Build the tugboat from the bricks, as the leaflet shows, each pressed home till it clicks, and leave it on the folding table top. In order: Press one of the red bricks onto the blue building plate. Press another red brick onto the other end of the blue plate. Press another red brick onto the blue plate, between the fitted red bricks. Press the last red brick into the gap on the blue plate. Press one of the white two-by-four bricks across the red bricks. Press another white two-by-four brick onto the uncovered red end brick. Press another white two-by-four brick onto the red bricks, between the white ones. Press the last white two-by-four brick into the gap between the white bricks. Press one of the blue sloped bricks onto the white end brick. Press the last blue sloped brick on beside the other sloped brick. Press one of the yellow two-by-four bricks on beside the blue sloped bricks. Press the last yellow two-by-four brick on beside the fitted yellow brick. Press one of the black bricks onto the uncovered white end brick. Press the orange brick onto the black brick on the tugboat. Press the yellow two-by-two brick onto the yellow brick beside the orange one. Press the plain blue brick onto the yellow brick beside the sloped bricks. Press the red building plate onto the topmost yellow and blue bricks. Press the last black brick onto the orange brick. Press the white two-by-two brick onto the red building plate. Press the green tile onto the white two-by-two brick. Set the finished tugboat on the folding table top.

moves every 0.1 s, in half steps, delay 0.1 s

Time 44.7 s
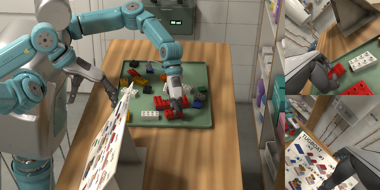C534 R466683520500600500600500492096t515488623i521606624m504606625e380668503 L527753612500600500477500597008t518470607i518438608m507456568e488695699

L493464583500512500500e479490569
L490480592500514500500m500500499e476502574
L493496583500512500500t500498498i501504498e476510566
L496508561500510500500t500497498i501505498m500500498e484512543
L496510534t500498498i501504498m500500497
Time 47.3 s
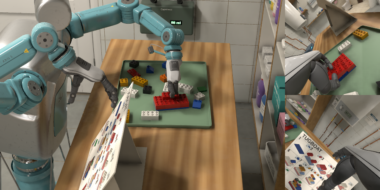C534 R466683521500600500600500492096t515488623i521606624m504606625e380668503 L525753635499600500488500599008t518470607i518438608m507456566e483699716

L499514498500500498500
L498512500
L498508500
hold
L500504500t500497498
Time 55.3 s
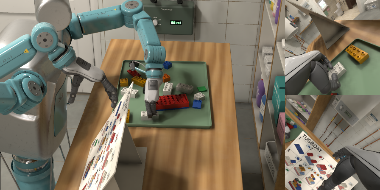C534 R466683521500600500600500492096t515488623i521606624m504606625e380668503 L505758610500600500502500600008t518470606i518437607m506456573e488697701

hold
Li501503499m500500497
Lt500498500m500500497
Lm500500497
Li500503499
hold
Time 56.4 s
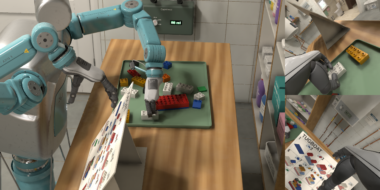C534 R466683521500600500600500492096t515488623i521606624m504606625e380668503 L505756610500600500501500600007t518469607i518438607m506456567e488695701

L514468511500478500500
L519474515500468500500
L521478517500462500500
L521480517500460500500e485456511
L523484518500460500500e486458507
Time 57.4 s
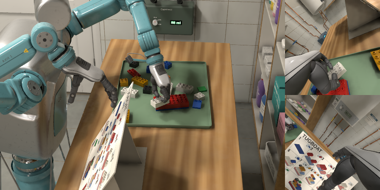C534 R465683521500600500600500492096t515488623i521606624m504606625e380668503 L515747618500600500444500583007t518469607i518438607m506456567e482680705

L521500517500462500500e495484497
L521498515498462500500
L523496518500460500500
L522500520500460500500
L523498518500462498500
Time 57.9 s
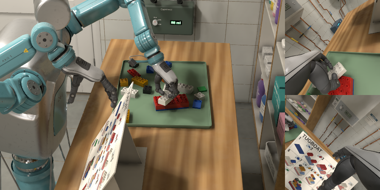C534 R465683521500600500600500492096t515488623i521606624m504606625e380668503 L521747623500600500418500557007t518469607i518438607m506456567e481676704

L521498517500462498500
L521498517500460500500e498486481
L523500518500460500500
L523500518500462500500
L521498517500462500500
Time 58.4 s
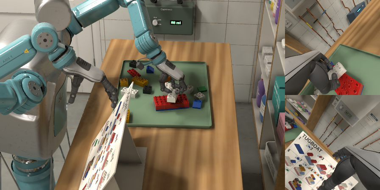C534 R466683521500600500600500492096t515488623i521606624m504606625e380668503 L528747628501600500402501521007t518469607i518438607m506456567e481674699

L521498517500462500500
L521498517500462500500
L517504514502468500500
L512512509502478499500
L507512504500488498500
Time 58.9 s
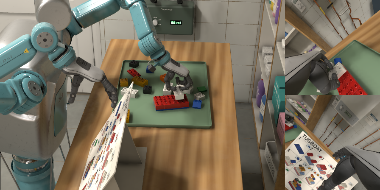C534 R466683521500600500600500492096t515488623i521606624m504606625e380668503 L532747632500600500400500492007t518469607i518438607m506456567e482674695

L503506503
hold
hold
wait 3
L500506500499500504500e499496498
L500512500499500506500t500497498
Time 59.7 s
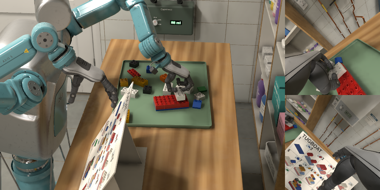C534 R466683521500600500600500492096t515488623i521606624m504606625e380668503 L533748633501600500401501489007t518469607i518438607m506456567e483674694

L500512500
L498510500
L498510500
L498514500
L498524501502500499500
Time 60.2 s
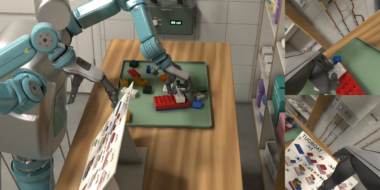C534 R466683521500600500600500492096t515488623i521606624m504606625e380668503 L532751633499600500401499489007t518469606i518437608m506456567e483675694

L497534503m500500499
L495538503502502500500t500497500i501505500m500499498
L497538503t500497500i501506500
L497538503503500507500t500496500i501507500m500499498
L497536503502500511500t500495499i501507499m500500498
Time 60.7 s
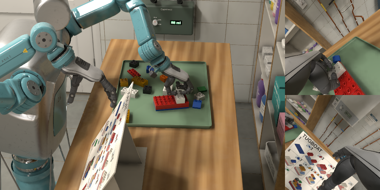C534 R465683521500600500600500492096t515488623i521606624m504606625e380668503 L532752633502600500401502489008t518469605i518436606m506455565e484677694

L500526502502500509500m500500498
L500516502501500504500
L500506500502500499500
L500498500500500498500
L500496500
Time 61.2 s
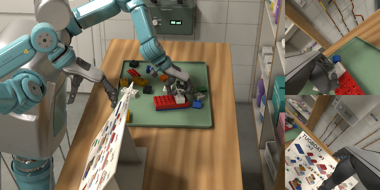C534 R465683521500600500600500492096t515488623i521606624m504606625e380668503 L533752633500600500401500489008t518469606i518437607m506455563e484676694

L500498500500500500500
Lt500496498i501505498m500500499
Lt500498499i500503499m500500501
Li500502499
Lt500499500i500501500m500500501
Lt500501500i500499500
Lt500502500m500500499
Lt500503501i500497500
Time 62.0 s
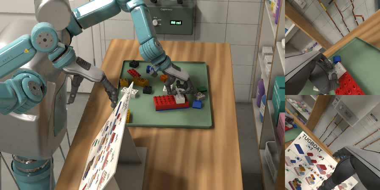C534 R466683521500600500600500492096t515488623i521606624m504606625e380668503 L533752633501600500401501489008t518470607i518437608m506455564e483676694

Lt500504500i500496500m500501503
Li499496500m500500506
Lm500500506
L500498502m500500506
L496484509500504500500m500501505e492486508
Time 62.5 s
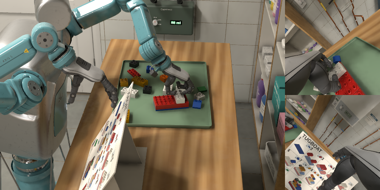C534 R466683521500600500600500492096t515488623i521606624m504606625e380668503 L533752633500600500401501489015t518474606i517432608m506456570e483676694

L491470522500508500500m500501504
L480478549500516500500
L472492576500526500500
L467504589500530502500m500500501e460504610
L467510585500528502500e458522607
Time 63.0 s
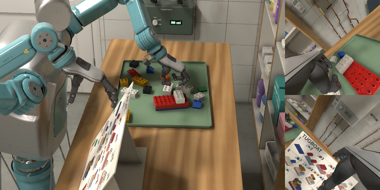C534 R466683521500600500600500492096t515488623i521606624m504606625e380668503 L528748645501600500400501504014t518474606i517432608m506457574e479673707

L475516562500522500500e470538583
L484522539500514500500
L494516517
L499506506501502502500
hold
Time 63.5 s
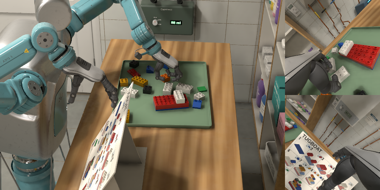C534 R466683521500600500600500492096t515488623i521606624m504606625e380668503 L523751657500600500402500518014t518474606i517432608m506457574e471680726

hold
hold
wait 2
L500514500
L500528500500502500500
L500532500
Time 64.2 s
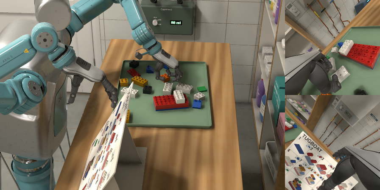C534 R465683521500600500600500492096t515488623i521606624m504606625e380668503 L523752657500600500402500518014t518474606i517432608m506457574e472680726

L500524500
L500516500
L500510500
hold
L500502500
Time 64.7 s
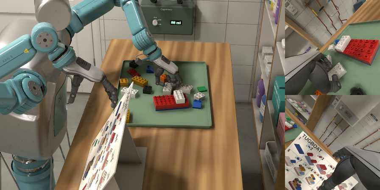C534 R466683521500600500600500492096t515488623i521606624m504606625e380668503 L523758657500600500402500519014t518474606i517432608m506457574e473683726

hold
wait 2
Lt500495500i501505500
hold
Li501505500
Lt500501499i500501499
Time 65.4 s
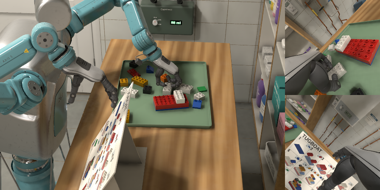C534 R466683521500600500600500492096t515488623i521606624m504606625e380668503 L523758657500600500402500519011t518471607i518435608m506457574e473683726

Lt500499499i500503499m500500499
Lt500497498i500504498m500500497
Lt500500501i500502500m500499500
Lt500501500i500500501m500500501
Lt500498499i500502499m500500501
Lt501495498i501505498m500500497
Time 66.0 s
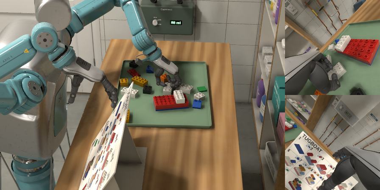C534 R466683521500600500600500492096t515488623i521606624m504606625e380668503 L523758657500600500402500519008t517471606i518438608m506457574e473683726

L500498500t501494498i501506497m500500497
L500492500m500500497
L498478491500498500500t500494498m500500497
L491464479500494500500m500500497
L477458458500486498500m500500497e510462459
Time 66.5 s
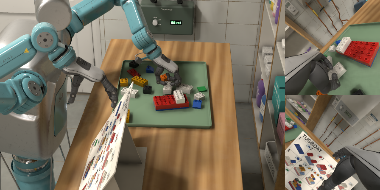C534 R466683521500600500600500492096t515488623i521606624m504606625e380668503 L522754655500600500401500517007t518470607i518438608m506456569e473681724

L465458430500478498500
L455466411500474500500t500494497m500500497
L451480404500470500500e531466388
L456496416500474500500
L468506437500480500500m500499498
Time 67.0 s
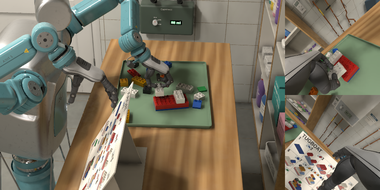C534 R466683520500600500600500492096t515488623i521606624m504606625e380668503 L511747634501600500400501494007t518469607i518438608m506456565e480672700

L482510463500488500500
L493506486
L499502498
hold
hold
hold
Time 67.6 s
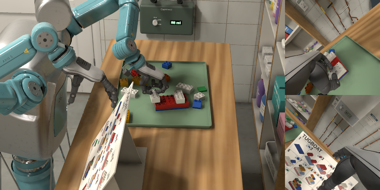C534 R466683521500600500600500492096t515488623i521606624m504606625e380668503 L509748629501600500401501489008t518469607i518438608m506455564e481672694

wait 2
L500506500500500502500
L500512500499500504500
L500512500
L500508500
L500508500
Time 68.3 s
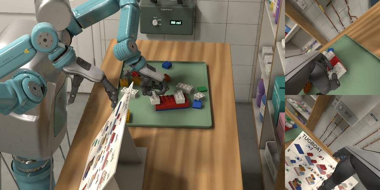C534 R466683521500600500600500492096t515488623i521606624m504606625e380668503 L509750629499600500401499489008t518469607i518438608m506455564e482673694

L500512502
L500516502501500506500
L499524504499500512500
L499526504500500510500
L497528503502500509500
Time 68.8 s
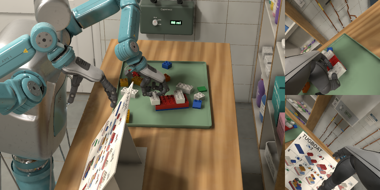C534 R465683521500600500600500492096t515488623i521606624m504606625e380668503 L509751629495600499401495489008t518469606i518437606m506455564e483675695

L497528503504500511500
L497526503501500513500
L497522503501500504500e501500496
L496516501501502494500e498492489
L496510501503500488500e499494485
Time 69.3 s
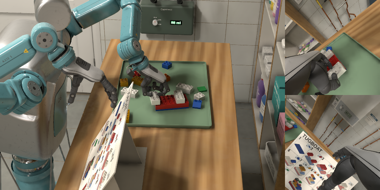C534 R465683521500600500600500492096t515488623i521606624m504606625e380668503 L509751629493600499401493489008t518469606i518437605m506455564e482675695

L498504500503500486500e500496490
L498504500
hold
hold
hold
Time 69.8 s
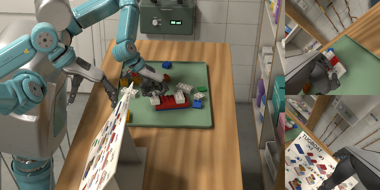C534 R465683521500600500600500492096t515488623i521606624m504606625e380668503 L509751629501600500401501489008t518470607i518438607m506455564e482673693

L500500500
L500494500500500502500
L500492500500500502500
L500490500
hold
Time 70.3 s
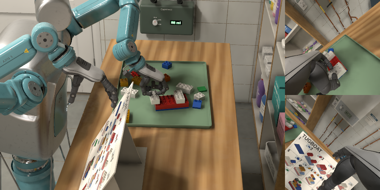C534 R466683521500600500600500492096t515488623i521606624m504606625e380668503 L509750629500600500401500489008t518469607i518438607m506455564e482673694

hold
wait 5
L500502500
L500506500498498500500
L500510500
L500510500498500501500
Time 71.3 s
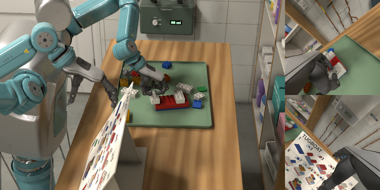C534 R466683521500600500600500492096t515488623i521606624m504606625e380668503 L509750629500600499401500488008t518469607i518438607m506455564e482673694

hold
hold
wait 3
L500506500
L500512500
L500518502501500506500
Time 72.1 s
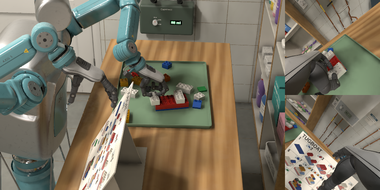C534 R465683521500600500600500492096t515488623i521606624m504606625e380668503 L509751629500600498401499488008t518469607i518438607m506455564e482674694

L500522502501500513500
L500522502501500513500
L499524504
L499524504502500509500
L499524504502500511500
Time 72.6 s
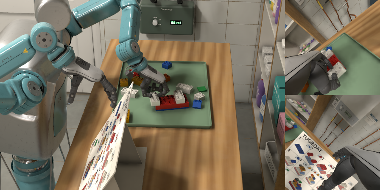C534 R465683521500600500600500492096t515488623i521606624m504606625e380668503 L509752629494600498401494489008t518469606i518437606m506455564e483675695

L500518502501500504500
L498512500501500494500
L498506500501500488500e497490485
L498500500501500486500
hold
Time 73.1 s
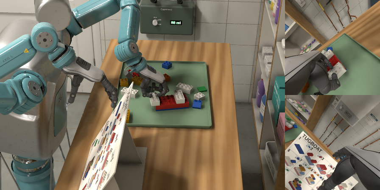C534 R465683521500600500600500492096t515488623i521606624m504606625e380668503 L509752629500600498401500489008t518469606i518438607m506455564e482674694

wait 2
Lt500497499i500504499
Lt500500499i500501500
Lt500501500i500499500
Lt500502500i500498500
Lt500503501i500497500
Lt500504500i500496500
Lt499504501i499496500
